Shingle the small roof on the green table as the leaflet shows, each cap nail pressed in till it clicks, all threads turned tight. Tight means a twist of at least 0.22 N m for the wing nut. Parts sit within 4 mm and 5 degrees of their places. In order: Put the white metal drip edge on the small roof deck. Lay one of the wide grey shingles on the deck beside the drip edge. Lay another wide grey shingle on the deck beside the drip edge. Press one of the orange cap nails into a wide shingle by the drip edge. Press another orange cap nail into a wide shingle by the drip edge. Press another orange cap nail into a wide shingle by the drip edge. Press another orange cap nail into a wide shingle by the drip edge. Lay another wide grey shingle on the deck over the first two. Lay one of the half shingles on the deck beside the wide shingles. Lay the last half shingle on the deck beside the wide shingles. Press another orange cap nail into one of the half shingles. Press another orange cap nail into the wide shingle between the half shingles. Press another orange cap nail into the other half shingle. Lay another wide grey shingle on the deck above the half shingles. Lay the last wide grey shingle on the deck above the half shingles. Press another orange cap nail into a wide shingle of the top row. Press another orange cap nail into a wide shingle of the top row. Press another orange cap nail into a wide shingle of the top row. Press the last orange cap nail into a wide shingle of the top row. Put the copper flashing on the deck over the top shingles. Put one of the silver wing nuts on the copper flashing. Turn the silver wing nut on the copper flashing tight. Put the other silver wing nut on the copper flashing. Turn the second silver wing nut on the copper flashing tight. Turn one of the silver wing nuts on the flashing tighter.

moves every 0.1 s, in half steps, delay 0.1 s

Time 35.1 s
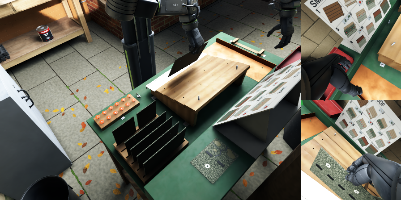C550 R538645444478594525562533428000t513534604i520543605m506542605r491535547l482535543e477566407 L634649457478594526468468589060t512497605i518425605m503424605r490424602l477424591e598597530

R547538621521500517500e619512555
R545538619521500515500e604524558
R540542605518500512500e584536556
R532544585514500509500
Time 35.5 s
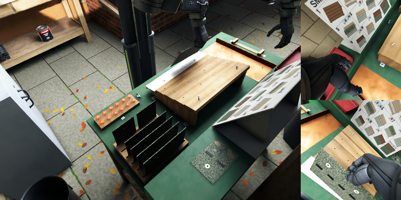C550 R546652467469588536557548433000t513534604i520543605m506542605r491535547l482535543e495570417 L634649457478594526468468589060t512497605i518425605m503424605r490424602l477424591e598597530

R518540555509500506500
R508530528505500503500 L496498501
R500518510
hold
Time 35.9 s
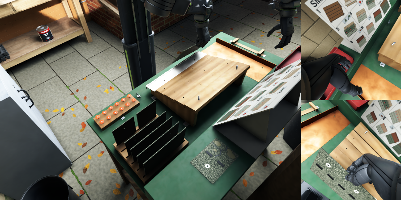C550 R548658472466586539556551435000t513534604i520543605m506542605r491535547l482535543e500575421 L634649457478594526468468589060t512497605i518425605m503424605r490424602l477424591e598597530

hold
hold
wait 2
R496498499
hold
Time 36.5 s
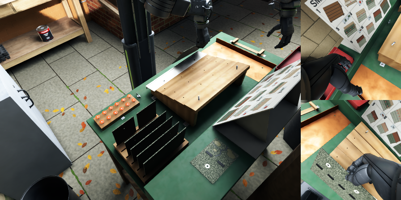C550 R548658472467586539556551435000t513534604i520543605m506542605r491535547l482535543e500576421 L634649457478594526468468589060t512497605i518425605m503424605r490424602l477424591e598597530

hold
R496498499
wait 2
R498500498500496498500
R501504494501494496500
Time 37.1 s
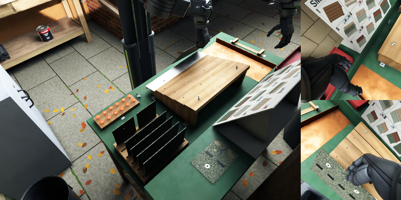C550 R548658471467586539557551436000t513534604i520543605m506542605r491535547l482535543e500576421 L634649457478594526468468589060t512497605i518425605m503424605r490424602l477424591e598597530

R504506491501492494500
R504506491501492494500
hold
hold
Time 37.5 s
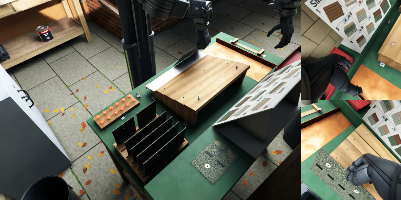C550 R549659470467587538561550438000t513534604i520543605m506542605r491535547l482535543e499576421 L634649457478594526468468589060t512497605i518425605m503424605r490424602l477424591e598597530

hold
Rt503532482m497481487r500501500
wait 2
R501502496t502526487i497488494m498485491
R504508491t501520491i498491496m498488493
R512516482t500516494i499493497m499490494
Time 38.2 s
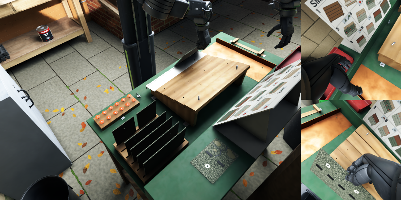C550 R550659470467587538561550438000t512533604i519543605m505542605r491536547l482535543e499577421 L634649457478594526468468589060t512497605i518425605m503424605r490424602l477424591e598597530

R518526475t500512496i500494498m499491495
R523534468t500510496i499495498m499492496
R526542467t500509497i499496499m501494497
R524546466t499508497
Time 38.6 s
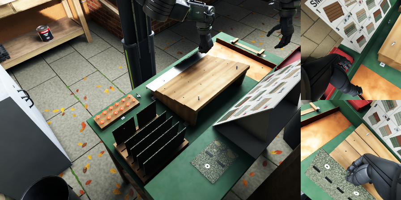C550 R553664466467586538561550439000t512532604i520544605m505543606r491536547l482535543e499580422 L634649457478594526468468589060t512497605i518425605m503424605r490424602l477424591e598597530

R521550470t499507498
R518550473e510528519
R515548479t500506498i499496498l500500501
R509538486r500500501
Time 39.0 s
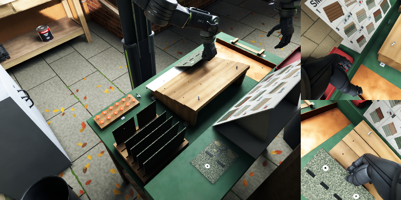C550 R557673461467586538561551439000t512531605i520545606m505543606r491536547l482535543e501585425 L634649457478594526468468589060t512497605i518425605m503424605r490424602l477424591e598597530

R506528491t500505499i499497499m500495498e499528512
R501514494t500502500i500498500m500498499r500499500e496520507
Rt500499500i500499500m500500499r500500499l500500499
Rt500498500i500499499m500501499
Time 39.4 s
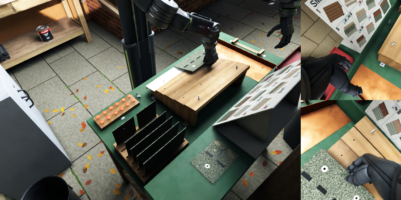C550 R559677459467586538561550439003t512531605i521548607m505545607r491536548l481535543e500588426 L634649457478594526468468589060t512497605i518425605m503424605r490424602l477424591e597597530

Rt500498500i500502500m500501499
Rt500499500i500503500m500502500
Rt500497499i500504499m499504500
Ri500505499
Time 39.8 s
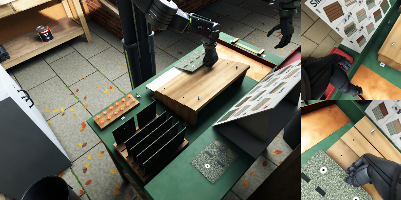C550 R559678459467587538561550438007t512527605i520547607m505546606r491536547l481535543e500589426 L634649457478594526468468589060t512497605i518425605m503424605r490424602l477424591e597597530

Rt500498500i500505499
Rt500501500i500503500
R498500502498500500500t500502500
R496500501493502496500m500502501
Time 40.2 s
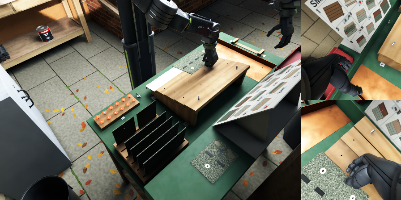C550 R559677459467587538561550438011t512526604i520551606m504547605r491536547l481535543e500588426 L634649457478594526468468589060t512497605i518425605m503424605r490424602l477424591e597597530

R495500503487504493500i500499500e496510501
R498498502482506488500t500501500m501503501
R500498500481508485500e495516503
R506496493484506488500
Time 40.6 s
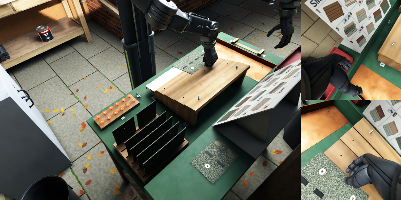C550 R559678459472591532561542433009t512528604i520550606m504549606r491536547l481535542e500590426 L634649457478594526468468589060t512497605i518425605m503424605r490424602l477424591e597597530

R506496491491504494500
R503498495i500501500m500499500
R495500503
R487502511
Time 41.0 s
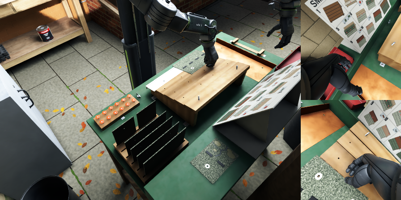C550 R560677458476593527561536430009t512528604i520550606m505550606r491536547l481535542e500590427 L634649457478594526468468589060t512497605i518425605m503424605r490424602l477424591e597597530

R482504518
R482506518
R484504515
R487504511
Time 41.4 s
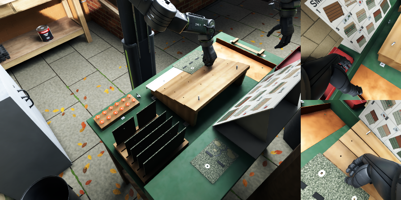C550 R558678460476593527561536430009t512528604i520550606m505549606r491536547l481535542e499591427 L634649457478594526468468589060t512497605i518425605m503424605r490424602l477424591e597597530

R490502508i500501501
R492498506m499500500
R493490505i500501501
R493468505i500501500
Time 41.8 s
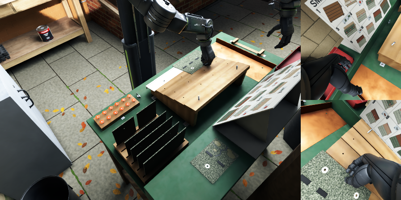C550 R557678462476593527561536430009t512528604i520551606m504549606r491536547l481535542e499591426 L634649457478594526468468589060t512497605i518425605m503424605r490424602l477424591e597597530

R493444505i500501499m501502499r500500502l500500502
R490434506i500500499r500499503l501498504e499460479
R490438508r500498506l501497504
R490460506i500499500l500499503
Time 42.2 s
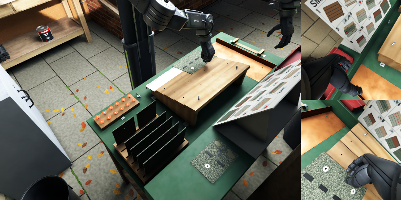C550 R556670462477593527561536430010t512528604i520551606m505550605r491535549l482534545e499586423 L634649457478594526468468589060t512497605i518425605m503424605r490424602l477424591e597597530

Rr500500503l500500503
Rt501500500r500500502
R498498502r500500502
Rl501500501
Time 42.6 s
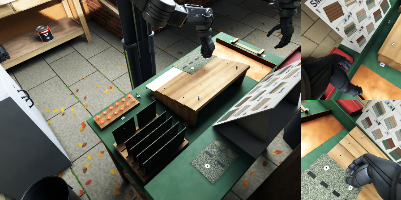C550 R556666463476593527561536430010t513528604i520550606m505551605r492534555l482533549e498584423 L634649457478594526468468589060t512497605i518425605m503424605r490424602l477424591e598597530

hold
R496492499t500495500i500505500m500505500r500500501l500500501
R495478497498500500500l500500501
R487464485
R474452468497500497500
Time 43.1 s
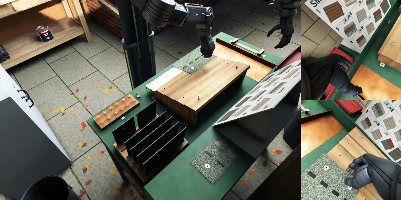C550 R555664462476593527561536430019t513524604i520555606m505555605r492534555l482533550e498583422 L634649457478594526468468589060t512497605i518425605m503424605r490424602l477424591e598597530

R456454441495500495500
R439464415494500492500e425458442
R427474397492500492500e409458441
R422480390490500492500e398462444
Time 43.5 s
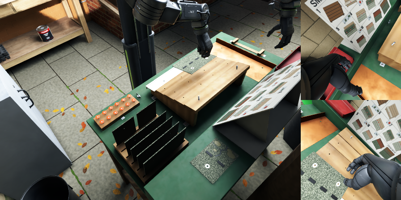C550 R547657450480595523563531428020t513523604i520555606m505556605r492534555l482533550e487576413 L634649457478594526468468589060t512497605i518425605m503424605r490424602l477424591e597597530

R421484388489500493500e394464452
R421484388489500493500
R421484388489500493500
R419484387490500492500
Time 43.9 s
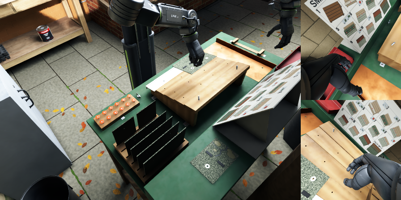C550 R533654428485597517564522427020t513523604i520555606m505556605r492534556l482533550e468571405 L634649457478594526468468589060t512497605i518425605m503424605r490424602l477424591e598597530

R419484386490500492500e382474486
R419484386490500492500e389470493
R421484388490500492500
R423484388490500492500
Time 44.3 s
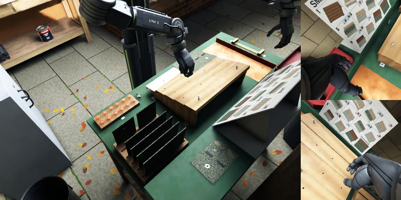C550 R521652410490599512565515426020t513523604i520555606m505556605r492534556l482533550e447566403 L634649457478594526468468589060t512497605i518425605m503424605r490424602l477424591e598597530

R421484388490502492500e394498517
R421484386489502493500e397500522
R419484387489500493500e410502525
R421484388488500491500e422498526
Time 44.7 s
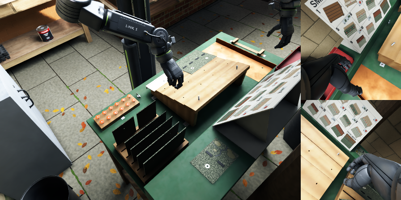C550 R507649388495600506566507425020t513523604i520555606m505556605r492534556l482533550e429565406 L634649457478594526468468589060t512497605i518425605m503424605r490424602l477424591e598597530

R421486388490500492500e433502526
R420492390490500492500
R418502391
R415512395
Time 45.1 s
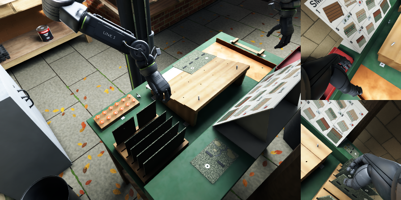C550 R495648371499600501566501425020t513523604i520555606m505556605r492534556l482533550e419566411 L634649457478594526468468589060t512497605i518425605m503424605r490424602l477424591e597597530

R419524404496502499500
R429532416
R448536439
R467532464e516518493
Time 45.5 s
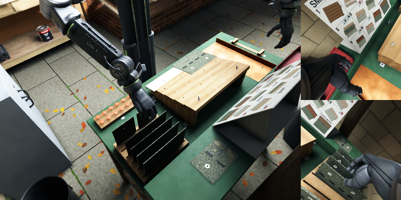C550 R483653356500600500566500425020t513523604i520555606m505556605r492534556l482533550e418566411 L634649457478594526468468589060t512497605i518425605m503424605r490424602l477424591e597597530

R485522484e511518496
hold
R498502502
hold
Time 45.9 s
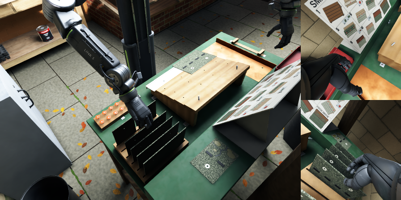C550 R481656354500600500565500424020t513523604i520555606m505556605r492534556l482533550e419568410 L634649457478594526468468589060t512497605i518425605m503424605r490424602l477424591e597597530

hold
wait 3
R503498505
R503498507
hold
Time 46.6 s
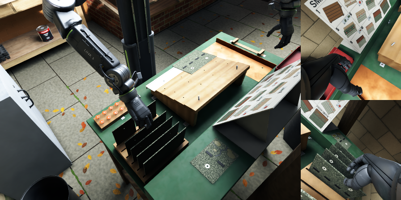C550 R481657354500600500565500424020t513523604i520555606m505556605r492534556l482533550e419569410 L634649457478594526468468589060t512497605i518425605m503424605r490424602l477424591e597597530

hold
hold
R502506502502500500500
R502514502
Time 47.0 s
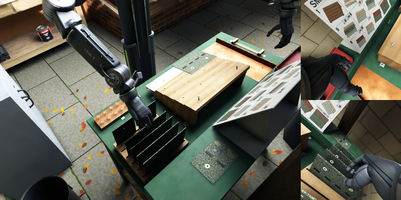C550 R481657354500600500565500424020t513523604i520555606m505556605r492534556l482533550e419569410 L634649457478594526468468589060t512497605i518425605m503424605r490424602l477424591e597597530

R504526501505500503500
R504532499505500505500
R504532499507500506500e531520489
R504526501t500503500i500496500m500497500
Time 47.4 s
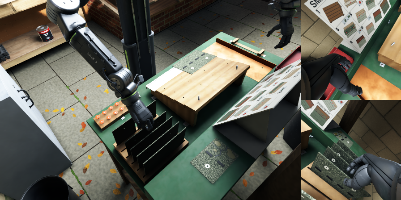C550 R482663353497600504565505424019t513523604i520555606m505556605r492534556l482533550e424571409 L634649457478594526468468589060t512497605i518425605m503424605r490424602l477424591e597597530

R502518502t500505500i500494500m500495500
R500510502i500493500m500495500
R500504502500500500500t500504500i500493499m500495500
R500500502t500504500i500493499m500495500
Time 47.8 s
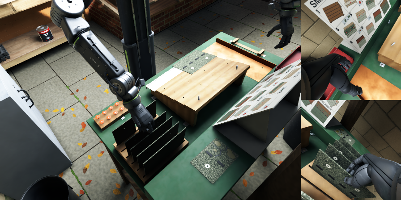C550 R482665353497600505565506425007t513528604i520547605m505550605r492534556l482533550e425572408 L634649457478594526468468589060t512497605i518425605m503424605r490424602l477424591e598597530

Rt500504500i500494500m500495500
Rt500504500i500496500m500495500
R499498504t500504500i500498500m500495500
R499496504t501512496i498493497m500495497r500500499l500500499
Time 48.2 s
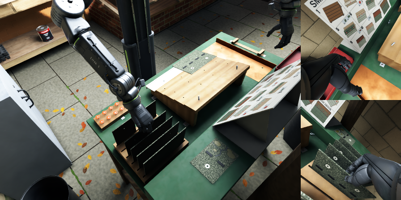C550 R482665353497600505565506425000t513531605i521544606m505544606r492534555l482533550e425572408 L634649457478594526468468589060t512497605i518425605m503424605r490424602l477424591e598597530

R499490504t503524488i496487494m499490493r500500497l500500498
R502478502t505533479i495482490m499486489l501500498
R502458502t505531481i495482490m499486491l501501498
R503438503t505532481i495481490r500500498l501501498
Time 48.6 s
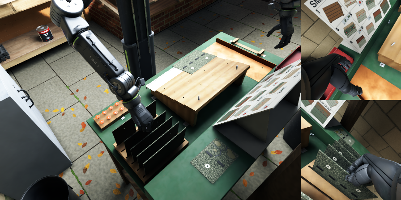C550 R482662353497600505565505425000t513534603i519543605m504543604r492534553l482533548e424571409 L634649457478594526468468589060t512497605i518425605m503424605r490424602l477424591e598597530

R510416510t505531482r500500498
R518400520498500498500r500500498l500500498
R530388531497500497500
R539384544495498495500r500500498l500500498
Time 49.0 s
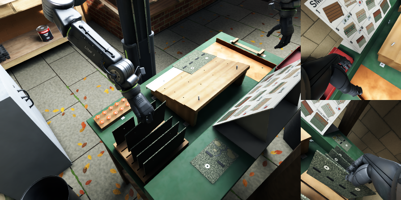C550 R486644356498600503565504424000t513533604i520542605m506543604r492534551l482534545e417566411 L634649457478594526468468589060t512497605i518425605m503424605r490424602l477424591e598597530

R549394554495498497500
R558412568497500497500
R569442583498500498500r500501498l500501498e505484495
R579466598e525488487
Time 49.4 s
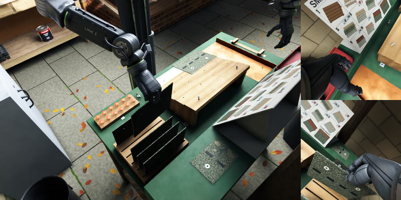C550 R494631365500600500566501425000t513533604i520542605m506543604r492534549l482534544e414563413 L634649457478594526468468589060t512497605i518425605m503424605r490424602l477424591e598597530

R585484605e540492478
R588494610e554496471
R588496612r500501499
R583500613
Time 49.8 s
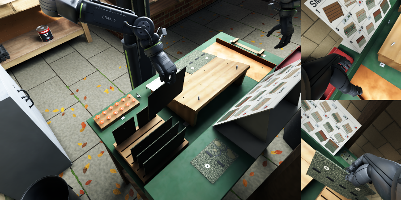C550 R509630383500600500566500425000t513533604i520542605m506543604r492535548l482535543e421562409 L634649457478594526468468589060t512497605i518425605m503424605r490424602l477424591e597597530

R567508613505500505500
R546520613512500509500
R518536613521500517500
R493552613528500523500e550512487
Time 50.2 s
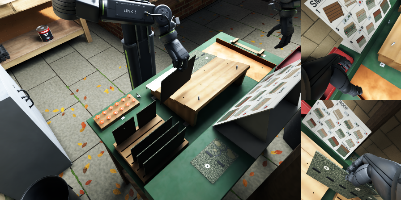C550 R518633402495600506565507425000t513533604i520542605m506544604r492536547l482535543e432564405 L634649457478594526468468589060t512497605i518425605m503424605r490424602l477424591e598597530

R477562614531498527500e552512489
R470566614535498528500
R468566614534500530500
R469566610535500528500
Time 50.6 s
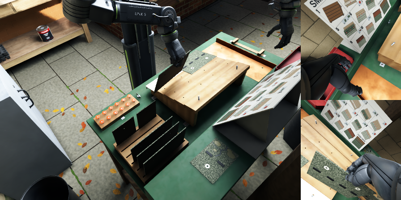C550 R513644421480595524563531429000t513533604i520542605m506544604r492536547l482535543e440567404 L634649457478594526468468589060t512497605i518425605m503424605r490424602l477424591e598598530

R472566598529500525500
R476566579524500522500
R484554554517500514500
R491540529
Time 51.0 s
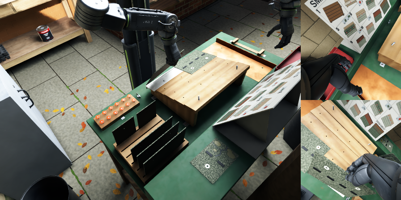C550 R509655436467587537557550435000t513533604i520542605m506544604r492536547l482535543e447574404 L634649457478594526468468589060t512497605i518425605m503424605r490424602l477424591e598597530

R495522513
hold
hold
hold
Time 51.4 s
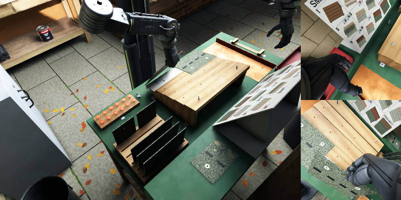C550 R508658438467586539557551435000t513533604i520542605m506544604r492536547l482535543e448575404 L634649457478594526468468589060t512497605i518425605m503424605r490424602l477424591e598597530

hold
hold
Rt506532481m498486492
R498498498
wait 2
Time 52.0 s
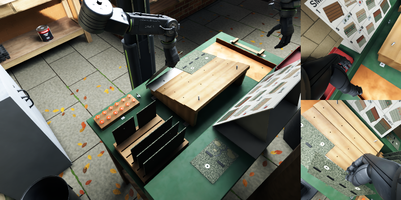C550 R508658437467586539557551435000t513533604i521542605m505544605r492536547l482535543e448575404 L634649457478594526468468589060t512497605i518425605m503424605r490424602l477424591e598597530

hold
R500502498499504504500
R503506495497508505500
R506508493497512505500
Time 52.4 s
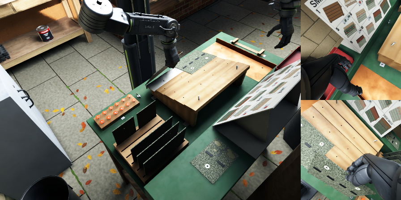C550 R508658437466586539555552434000t513533604i520542605m505544605r492536547l482535543e449576404 L634649457478594526468468589060t512497605i518425605m503424605r490424602l477424591e598597530

R506508493495512505500
R503504495
hold
hold
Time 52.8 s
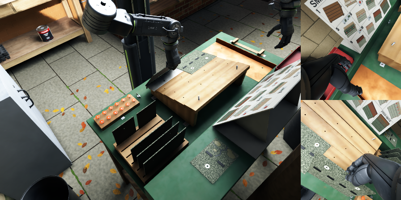C550 R509659435466586539550551430000t513533604i520542605m505544605r492536547l482535543e451576404 L634649457478594526468468589060t512497605i518425605m503424605r490424602l477424591e598597530

hold
R502504498500502500500t505529484i494483491m499488494
R508508494t504522490i495487494m499492496e514498501
R514518485t504517493i496489495m500494497
R520526476t503514495i496491496m500496498
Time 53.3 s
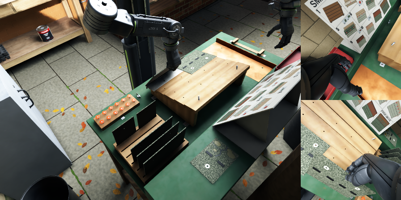C550 R511661434466586539549552430000t513533604i522542605m505544605r492536547l482535543e452576404 L634649457478594526468468589060t512497605i518425605m503424605r490424602l477424591e598597530

R525536471t503512496i495493497m500497499
R528540467t503510497i498492497m500498499
R525546469t503508497i498493497
R523550472t502507498
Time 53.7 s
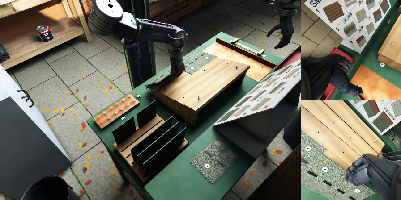C550 R515667429466585540549552430000t513533604i520543606m505545606r492536547l482535543e456579405 L634649457478594526468468589060t512497605i518425605m503424605r490424602l477424591e597597530

R520550476t502506498i498493497
R515546481t502506498
R511538486t502505498r500500501l500500501
R506526491t501504499i499495498m499498499
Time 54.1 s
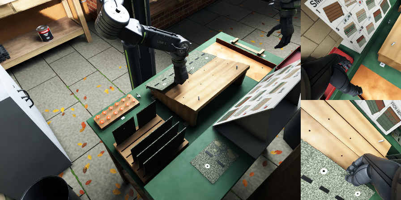C550 R519676425466585540549552430001t513532604i520545606m506545606r492536547l482535543e460584407 L634649457478594526468468589060t512497605i518425605m503424605r490424602l477424591e597597530

R503514495t500502500i499498500m500499500r499500500
Rt500500501i499500500m500501500r500500499l500500499
Rt500499500i499500500m500501500l500500499
Rt500498500i499500499m500502499
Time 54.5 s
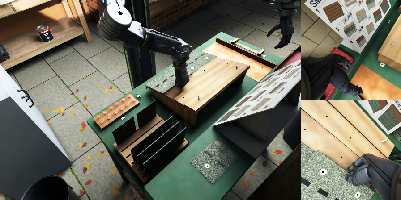C550 R519678424466586539549552430004t513531605i520547607m505547606r492536547l481535543e461585407 L634649457478594526468468589060t512497605i518425605m503424605r490424602l477424591e597597530

Rt500498499i500501499m500502499
Rt500497499i500502499m500503499
R498500502t501497500m500503500
Rm500503500
